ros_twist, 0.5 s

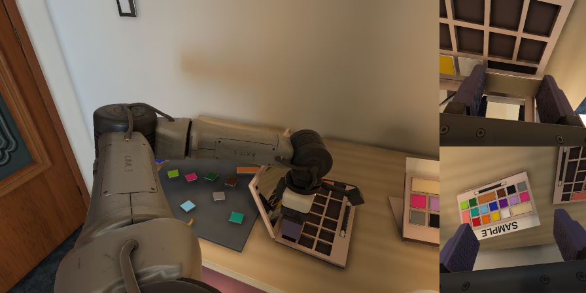R 515 -51 1088, 0 0 -100, 0 100 0, 94. L 454 210 828, 0 0 -100, -100 8 0, 65. Base. Camera 11 182 1290, 76 36 -54, 41 -91 -3

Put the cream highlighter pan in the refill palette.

right_twist: {linear: {x: 0.000, y: 0.000, z: 0.000}, angular: {x: 0.00, y: 0.00, z: 0.00}}
right_gripper: {position: 0.094}
left_twist: {linear: {x: 0.000, y: 0.000, z: -0.013}, angular: {x: 0.00, y: 0.00, z: 0.00}}
left_gripper: {position: 0.055}
cmd_vel: {linear: {x: 0.000, y: 0.000}, angular: {z: 0.000}}
